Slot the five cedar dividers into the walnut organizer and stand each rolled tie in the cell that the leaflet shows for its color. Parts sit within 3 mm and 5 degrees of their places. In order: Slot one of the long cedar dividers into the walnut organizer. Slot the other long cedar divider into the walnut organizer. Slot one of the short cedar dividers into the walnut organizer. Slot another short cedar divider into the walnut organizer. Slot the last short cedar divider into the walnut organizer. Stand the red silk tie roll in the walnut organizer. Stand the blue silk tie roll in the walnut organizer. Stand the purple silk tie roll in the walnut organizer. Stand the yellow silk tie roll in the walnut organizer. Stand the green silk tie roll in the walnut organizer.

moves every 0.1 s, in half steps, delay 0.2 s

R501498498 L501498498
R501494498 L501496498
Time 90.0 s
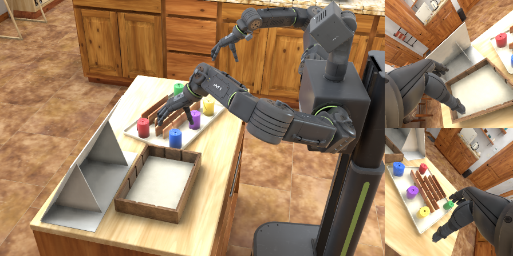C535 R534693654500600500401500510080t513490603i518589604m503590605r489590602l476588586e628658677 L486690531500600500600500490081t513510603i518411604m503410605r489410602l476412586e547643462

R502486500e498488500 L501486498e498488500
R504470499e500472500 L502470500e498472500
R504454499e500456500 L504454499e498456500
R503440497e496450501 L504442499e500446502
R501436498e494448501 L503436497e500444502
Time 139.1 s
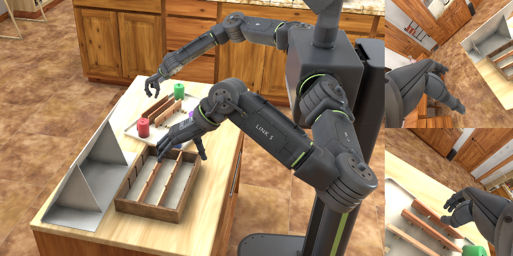C535 R457735649500600499414500550016t513525605i520553605m505554605r492534555l482533550e543655642 L493654441500600500600500492081t513510603i518411604m503410605r489410602l476412586e576641404

R502524510
R502512501
hold
hold
hold
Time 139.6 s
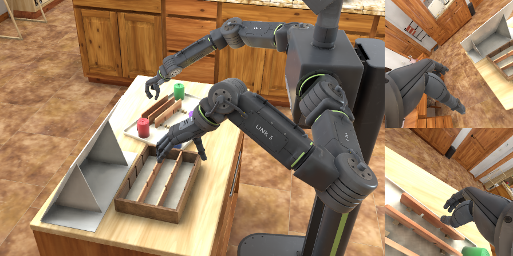C535 R456740653500600500414500551016t513525605i520553605m505554605r492534555l482533550e542658640 L493654441500600500600500492081t513510603i518411604m503410605r489410602l476412586e576641404

Rt499496500i498494500m498493500
hold
Ri498494500
Ri499496500m500498500
Rt500499500i500498500
hold
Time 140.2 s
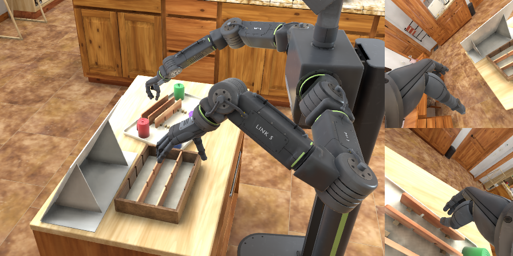C535 R456740653500600500414500551013t512522605i517547606m503547605r492534555l482533550e542658640 L493654441500600500600500492081t513510603i518411604m503410605r489410602l476412586e576641404

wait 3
R504516499
R504534499
R504548499
R504548499
R506540499
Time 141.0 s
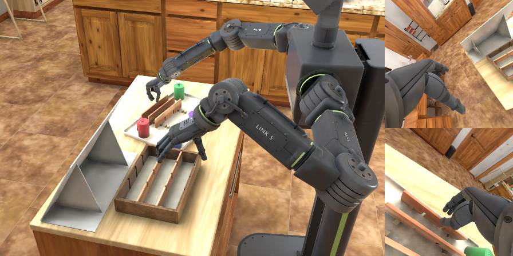C535 R456745653500600500414500551013t512521605i518546605m503547605r492534555l482533550e541661638 L493654441500600500600500492081t513510603i518411604m503410605r489410602l476412586e576641404

R508528498500500500500
hold
R506506499
hold
hold
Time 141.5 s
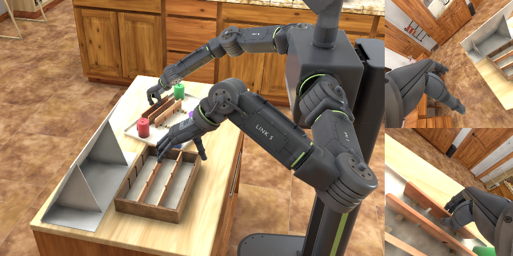C535 R457751652500600500414500551013t512521605i518546605m503547605r492534555l482533550e540665635 L493654441500600500600500492081t513510603i518411604m503410605r489410602l476412586e576641404

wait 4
R504498499
hold
hold
hold
Rt501512500
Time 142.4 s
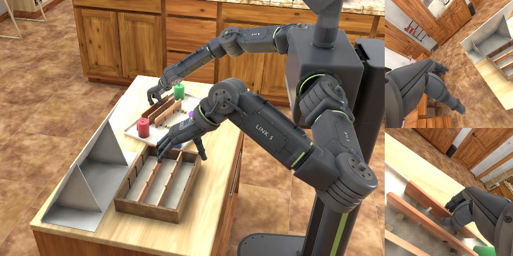C535 R457751652500600500414500551013t512521605i518546605m503547605r492534555l482533550e540665636 L493654441500600500600500492081t513510603i518411604m503410605r489410602l476412586e576641404

hold
hold
Rt501505500
Rt501506499i500498499
Rt500508498i500497499m500499500
Rt500510497i499496499
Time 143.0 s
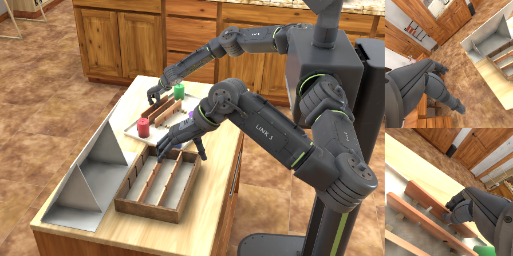C535 R457751652500600500414500551004t513531605i518547606m503547605r492534555l482533550e540665636 L493654441500600500600500492081t513510603i518411604m503410605r489410602l476412586e576641404

Rt500510496i499494498m500497499
Rt500510495i499493497
Rt500509496i499492497m501495498
hold
hold
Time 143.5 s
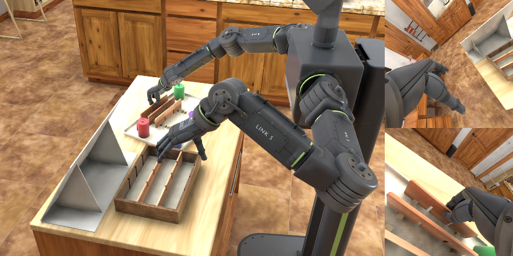C535 R457751652500600500414500551002t512533604i517547606m503548606r492534555l482533550e540665636 L493654441500600500600500492081t513510603i518411604m503410605r489410602l476412586e576641404

R504494499
R506488499
R506470499e504474516
R506446499
R504418501
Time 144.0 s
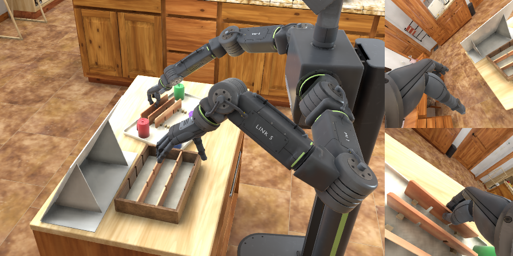C535 R457750652500600500414500551002t512532604i517546605m504547606r492534555l482533550e541664637 L493654441500600500600500492081t513510603i518411604m503410605r489410602l476412586e576641404

R505398497
R510388481498494500500
R519392457498484500500e534438541
R534422416500468498500e535448535
R545456378500454498500e533466527
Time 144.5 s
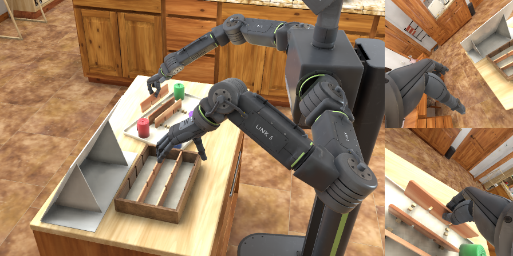C535 R458732650499600500413499550002t512532604i516546605m504547606r492534555l482533550e547651646 L493654441500600500600500492081t513510603i518411604m503410605r489410602l476412586e576641404

R551484352500444498500e523484517
R553494340498440499500e508490506
R549498334498438499500
R545498333497436497500
R540500330499434496500
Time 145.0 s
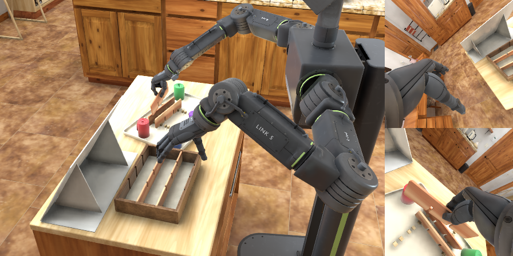C535 R467724624500600501402500518002t512532604i516546605m504547606r492534555l482533550e551647649 L493654441500600500600500492081t513510603i518411604m503410605r489410602l476412586e576641404

R536500329500434498500e452498464
R529500329500434498500e441496452
R524500330500434498500e432494440
R517498329500434498500e425490427
R511498329500434498500e419488410
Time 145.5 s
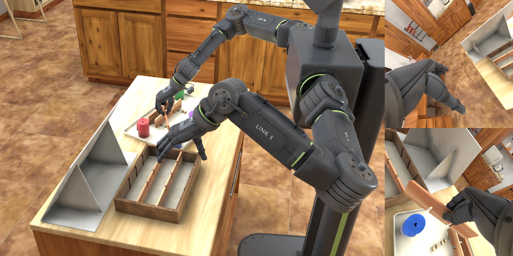C535 R474724589501600501404501472002t512532604i516546605m504547606r492534555l482533550e542646642 L493654441500600500600500492081t513510603i518411604m503410605r489410602l476412586e576641404

R505498330500434498500e421486399
R499498330498434499500e421484383
R491498332498434500500
R485498333498436500500
R478500339500438500500
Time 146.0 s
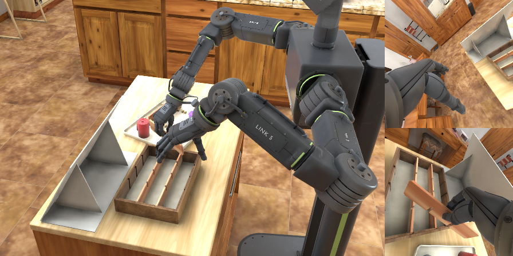C535 R475725553502600502428503431002t512532604i516546605m504547606r492534555l482533550e525643621 L493654441500600500600500492081t513510603i518411604m503410605r489410602l476412586e576641404

R476506347500442500500
R481522375498452500500
R486538407496462501500
R493544444
R497540472499488502500
